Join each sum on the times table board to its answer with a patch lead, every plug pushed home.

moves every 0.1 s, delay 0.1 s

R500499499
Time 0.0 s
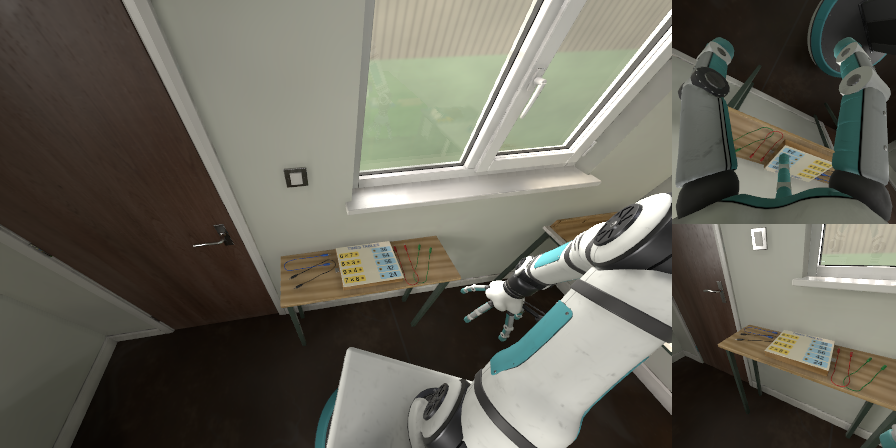C547 R636693326500600500403500526158t500410647i585472647m553573647r447573647l415472647e593547285

B502502505
B507507516
B514513532
B520519547
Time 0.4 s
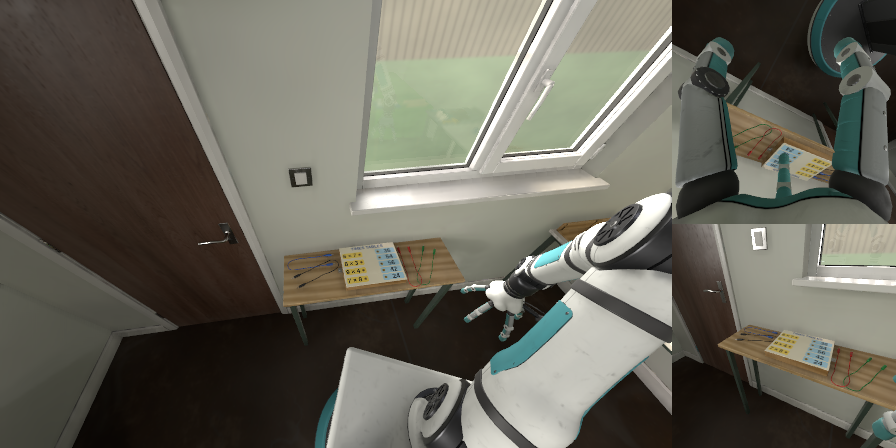C547 R635693327500600500403500526158t500410647i585472647m553573647r447573647l415472647e592547286

B525524559
B528528566
B529529569
B528528569
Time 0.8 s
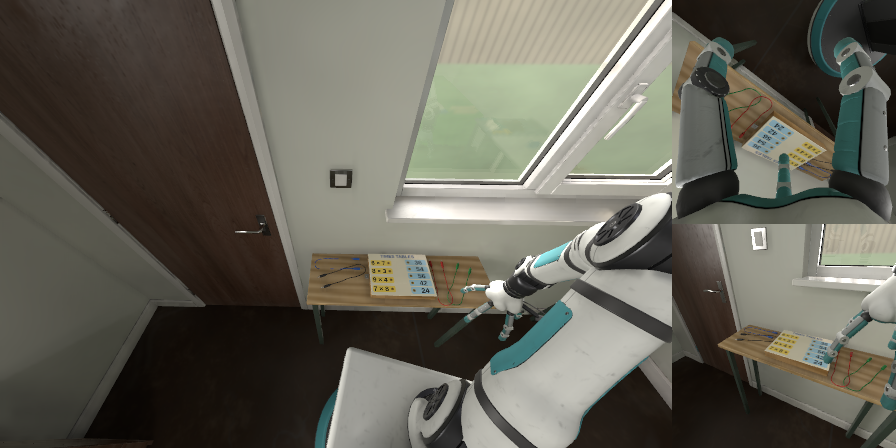C547 R635693326500600500403500526158t500410647i585472647m553573647r447573647l415472647e593547285

B526526564
B522522554
B517517541
B511511527
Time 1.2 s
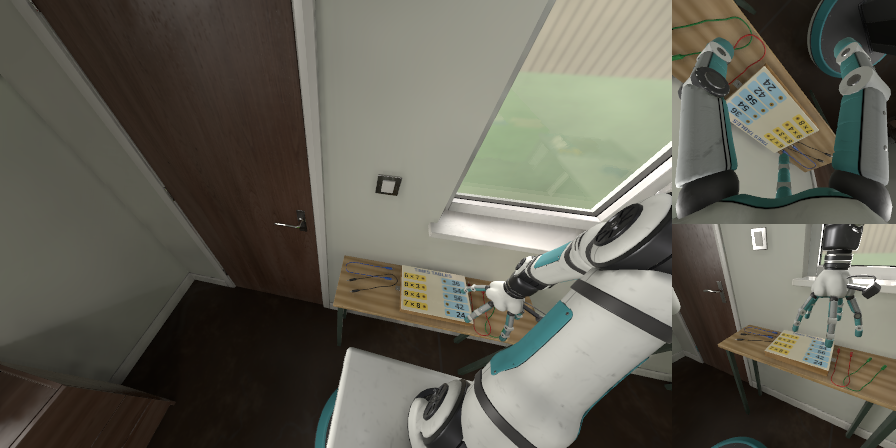C547 R636693325500600500403500526158t500410647i585472647m553573647r447573647l415472647e594547284

hold
hold
hold
hold
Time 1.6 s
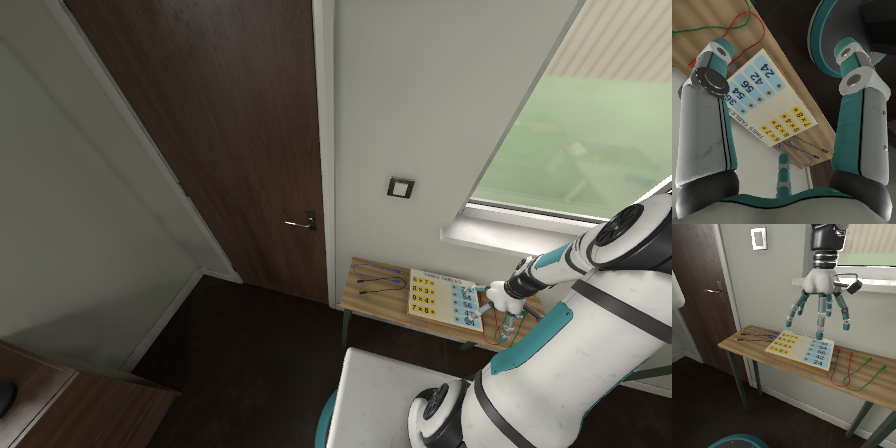C547 R636693326500600500403500526158t500410647i585472647m553573647r447573647l415472647e593547285

R499500501
hold
hold
hold
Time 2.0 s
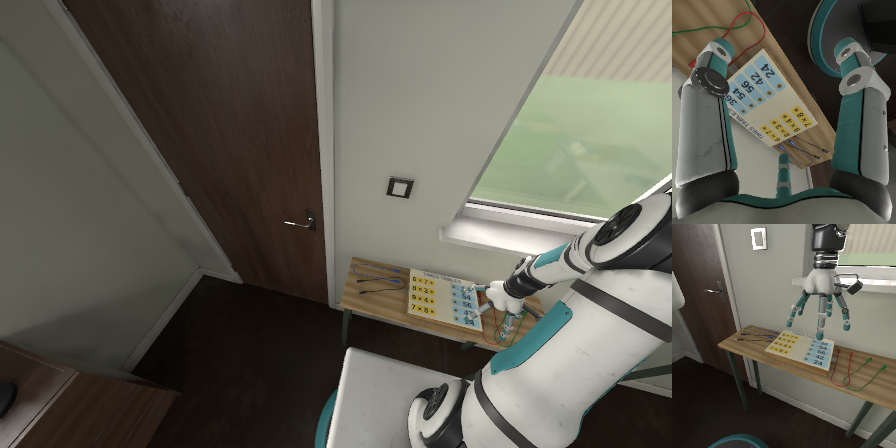C547 R636693326500600500403500526158t500410647i585472647m553573647r447573647l415472647e593547285

R500499499t500501499i499500499m500499499r500499499l501500499
Rt500513504i486505505m491488505r509488505l514505505
Rt500527507i484505505m490486505r510486505l516505505
Rt500527506i484505504m490486504r510486504l516505504
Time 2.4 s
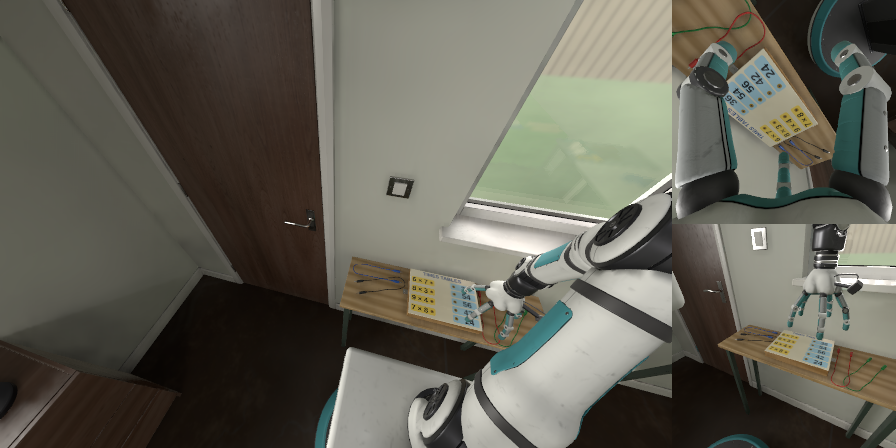C547 R636693326500600500403500526142t500423650i576475650m547565650r453565650l424475650e593547285

Rt500529503i483505503m490486503r510486503l517505503
Rt500533498i483506502m490486502r510486502l517506502
Rt500533494i483506501m490486501r510486501l517506501
Rt500533489i483506500m490486500r510486500l517506500
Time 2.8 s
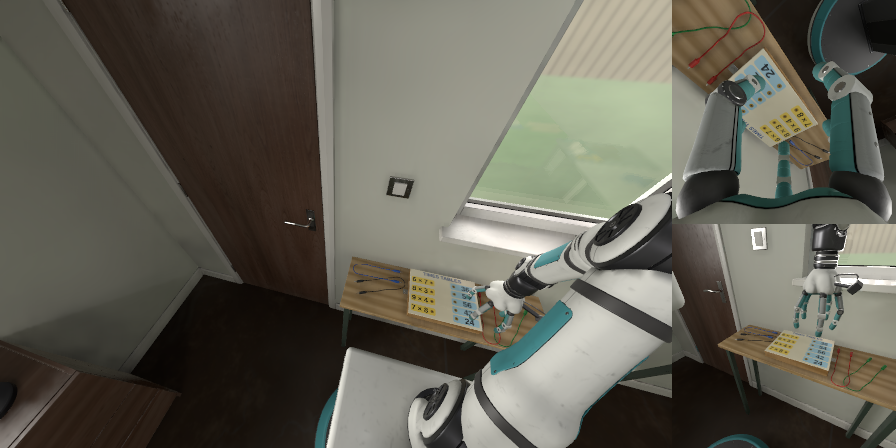C547 R636693326500600500403500526088t500463651i556482653m535548653r465548653l444482653e593547285

Rt500531485i483505499m490486499r510486499l517505499
Rt500527483i484505498m490486498r510486498l516505498
Rt500522486i484505497m490486497r510486497l516505497
Rt500517488i484505496m491488497r509488497l516505496
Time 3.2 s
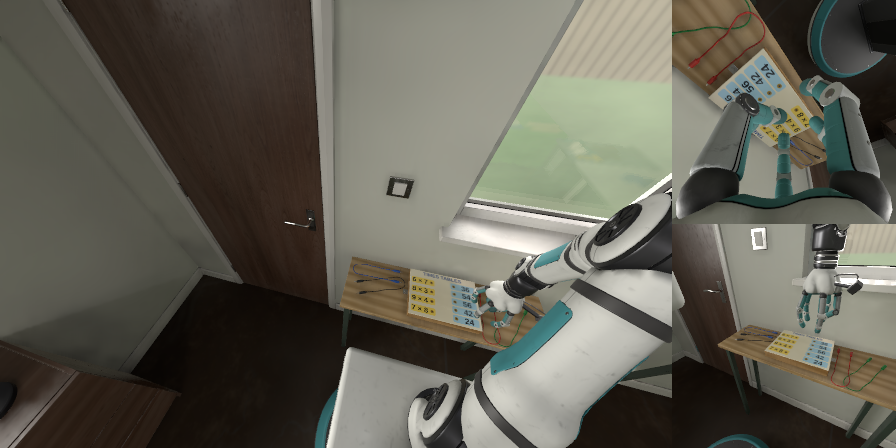C547 R636693326500600500403500526037t500499633i537488651m523532651r477532651l463488651e593547285

Rt500515490i487504496m492489498r508489498l513504496
Rt500515484i491503497m493491498r507491498l509503497
Rt500516478m493491497r507491497
R499499498t500514481m495493498r505493498
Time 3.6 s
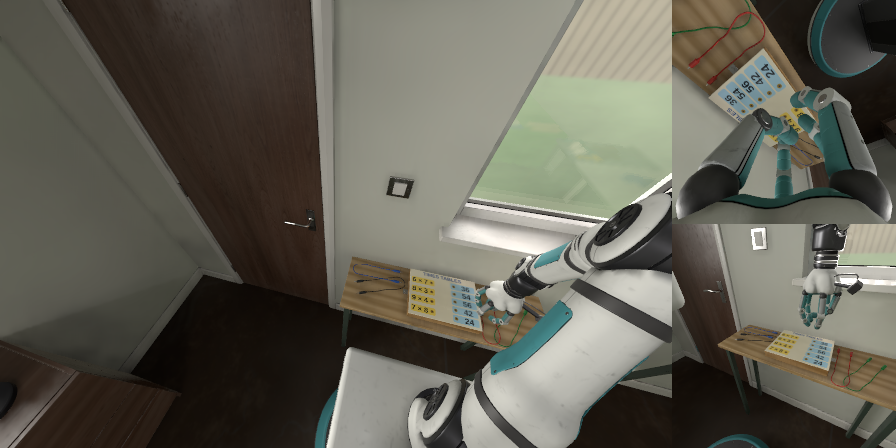C547 R636693326500600500403500526029t500519615i524492647m514520648r486520648l476492647e593547285

Rt500509485
Rt500504491
R500499499
Rt500500499
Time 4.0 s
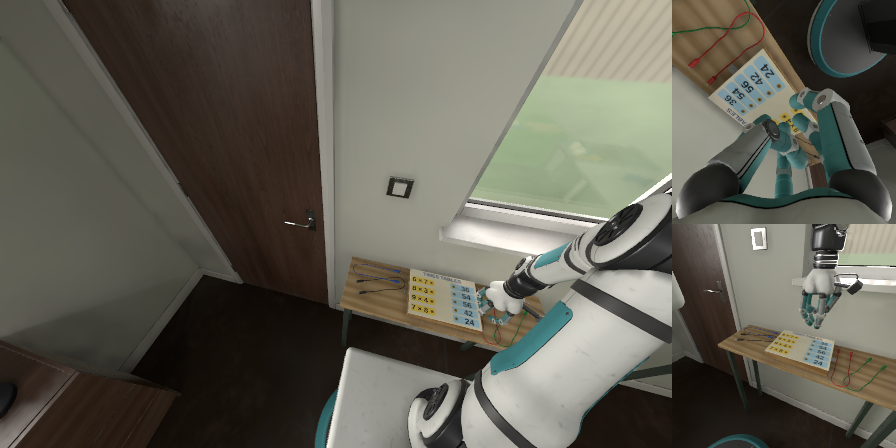C547 R635693326500600500403500526028t500528599i523492647m511515647r489515647l477492647e593547285

R502499500501503500500
R507499502502509500500t500500501
R511500503503518502500
R513500504505529503500
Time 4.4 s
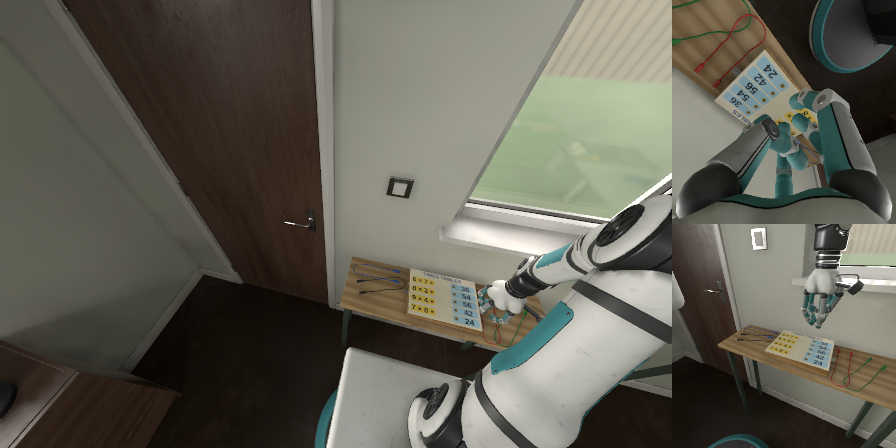C547 R638693327499600502408498539028t500528600i523492647m511515647r489515647l477492647e595548285

R513500504506535504500
R513500504506537505500
R513501504505537506500
R513501504505537506500
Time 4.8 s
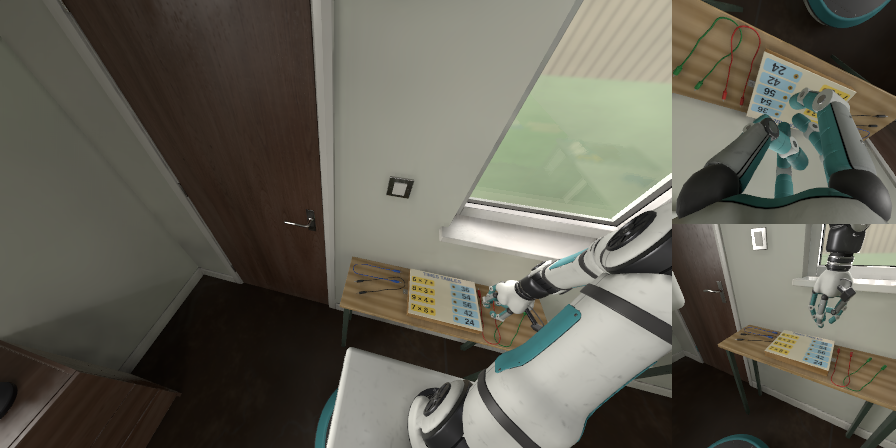C547 R644693330496599512442488580028t500528600i523492647m511515647r489515647l477492647e599550283

R513502504505537507500
R514501504505536507500
R514501504505536508500
R513502505505536509500
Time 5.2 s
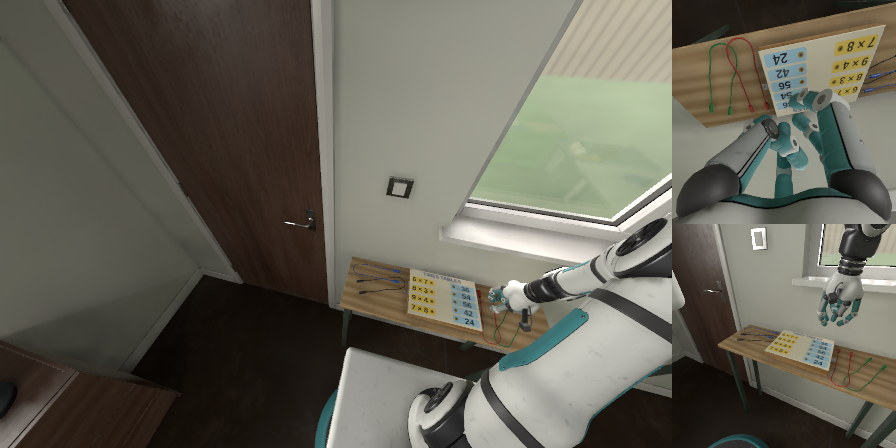C547 R650694332494597522494478597028t500528600i523492647m511515647r489515647l477492647e603552282

R513502505505536509500
R513503505505536509500
R513503504505536510500
R513503504505536511500
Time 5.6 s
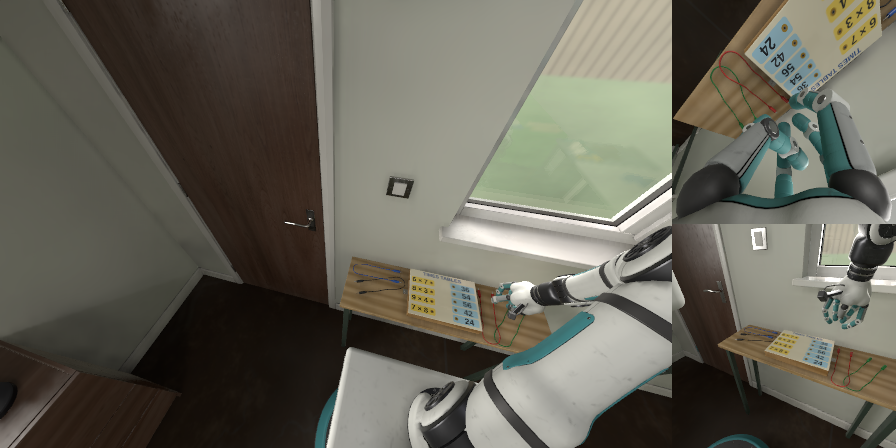C547 R656696335495595532549475584028t500528600i523492647m511515647r489515647l477492647e607555282

R513503504505535511500
R514504505506535512500
R514504506506535513500
R513505505505535513500
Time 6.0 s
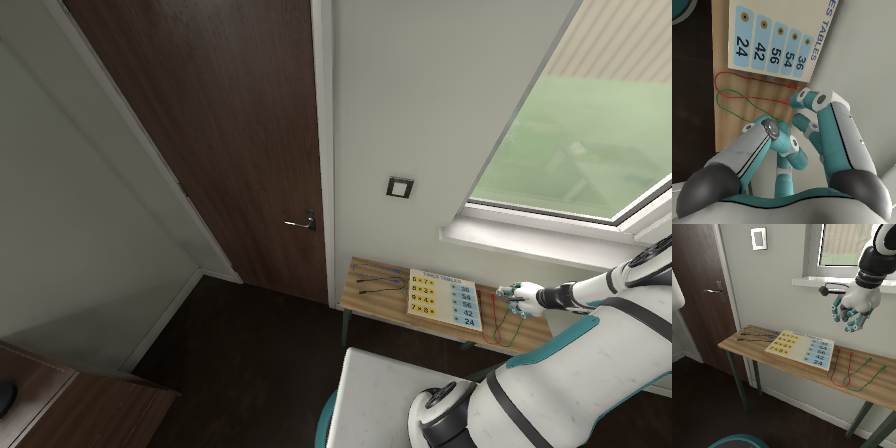C547 R662698338497591541588483545028t500528600i523492647m511515647r489515647l477492647e612559281

R513504504505534513500
R513505505506534514500
R513506505506534515500
R514507505506534515500
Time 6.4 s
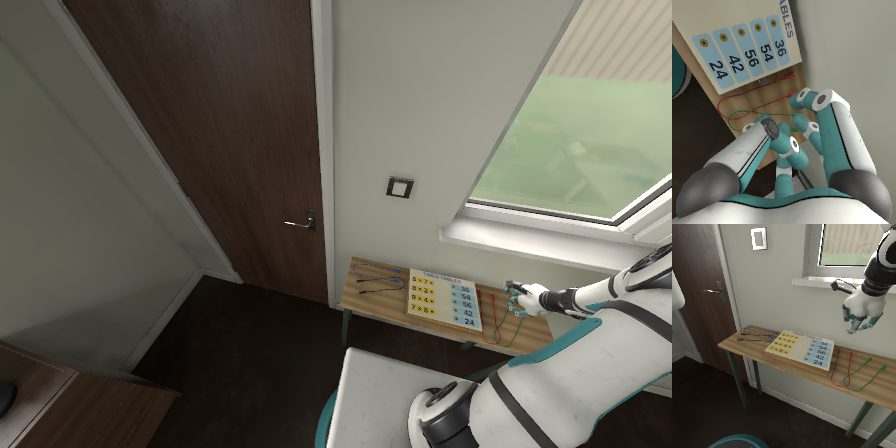C547 R668701341501587548600502494028t500528600i523492647m511515647r489515647l477492647e615563281

R514507505507534515500
R513508505507533515500
R514508505507533516500
R513510505507533517500
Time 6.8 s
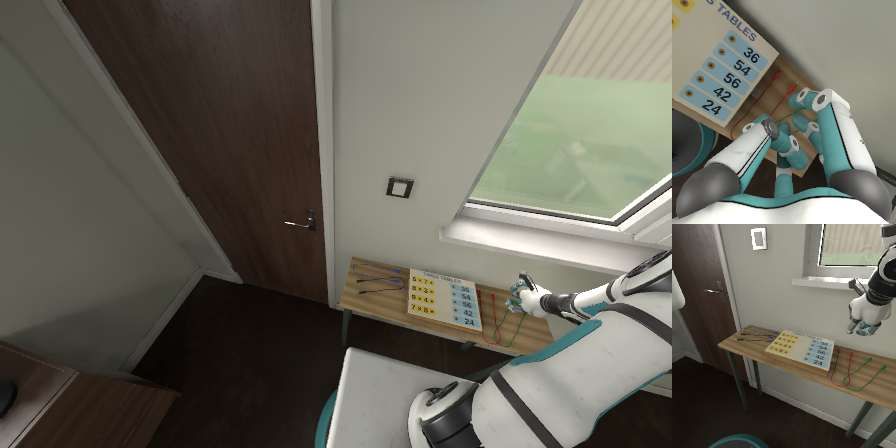C547 R675704343507583555581527448028t500528600i523492647m511515647r489515647l477492647e619568282

R513511506507532517500
R513512506508532517500
R514514505508532517500
R514516505508532517500
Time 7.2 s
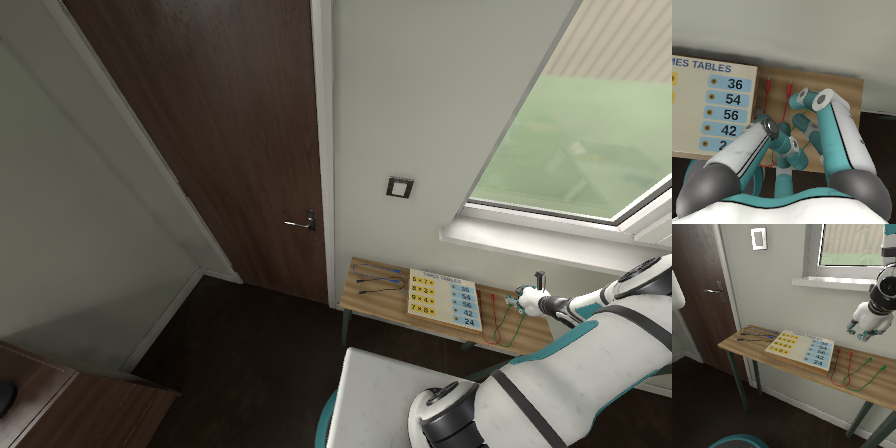C547 R681710346513580559539551423028t500528600i523492647m511515647r489515647l477492647e623575283

R514519506508532518500
R513523506509532518500
R512530505508527516500
R511538504505520512500
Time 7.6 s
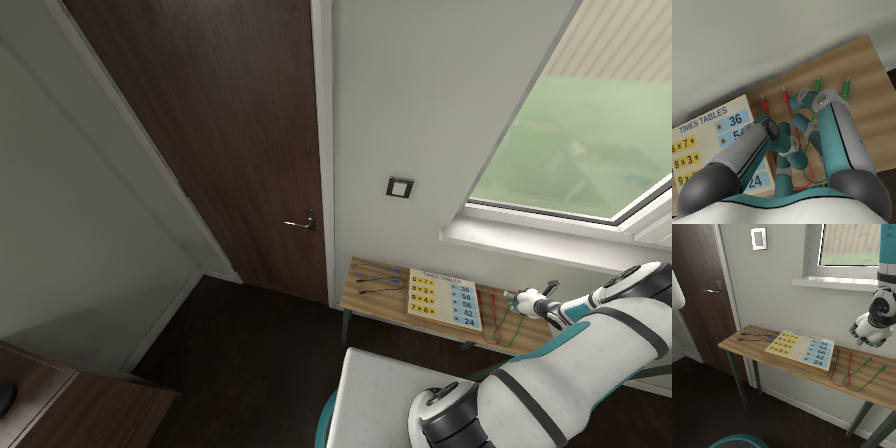C547 R687721349519577561487564424028t500528600i523492647m511515647r489515647l477492647e628585286

R508537503503512507500
R503527502
R501515500
R499507499
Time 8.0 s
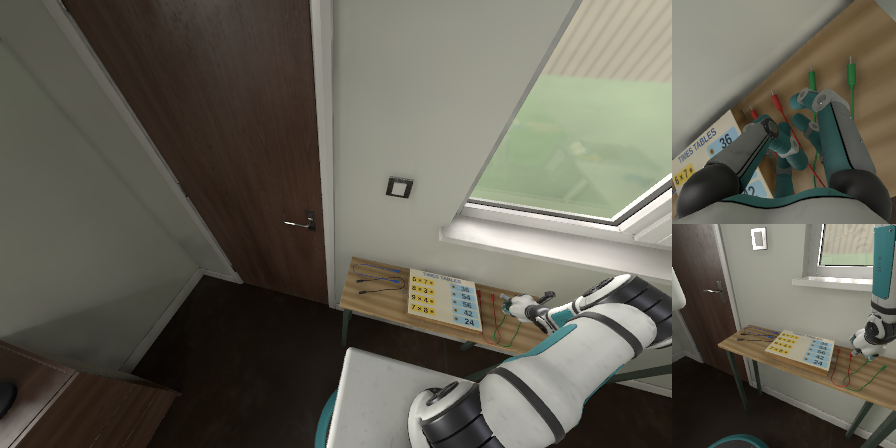C547 R690734350521576561475564428028t500528600i523492647m511515647r489515647l477492647e631597288

R499502499500500500500
hold
hold
hold
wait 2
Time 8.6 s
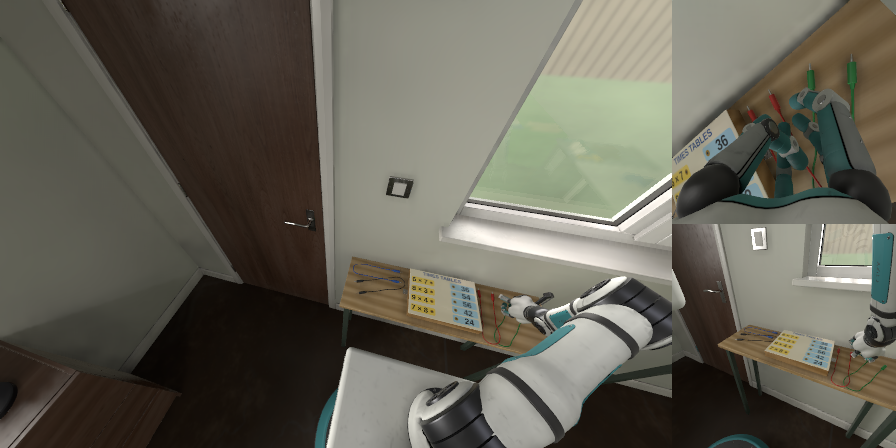C547 R690734350521577561475564428028t500528600i523492647m511515647r489515647l477492647e631598288

R498498500
hold
hold
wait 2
R495504510
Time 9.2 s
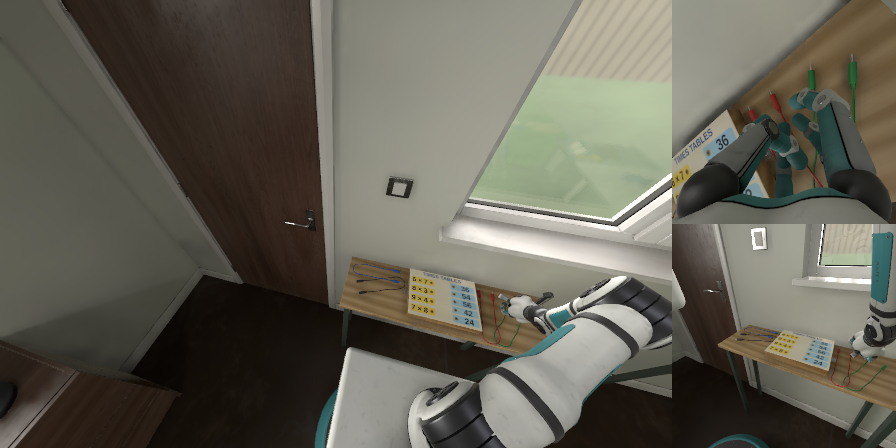C547 R690734350521577561475564428028t500528600i523492647m511515647r489515647l477492647e631598288

R492510520500500499500
R491516522500501499500
R492517518500502500500
R495515510
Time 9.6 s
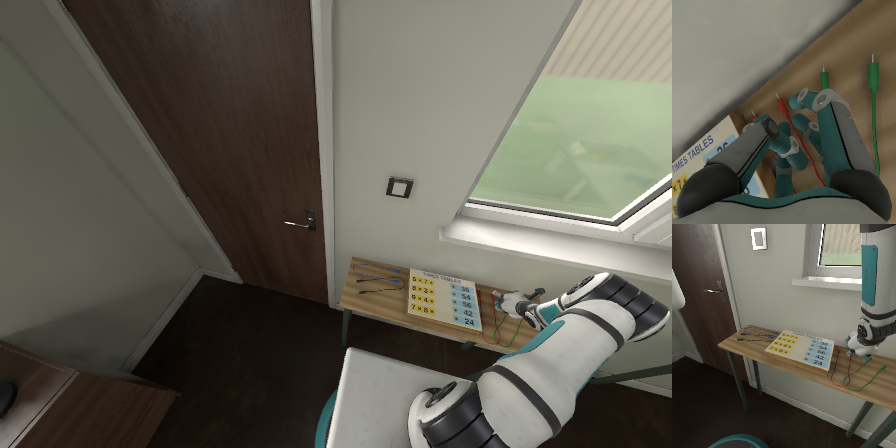C547 R687740358522577561475564428028t500528600i523492647m511515647r489515647l477492647e629604294

R497511505
R499509501
R499508500
R499505499
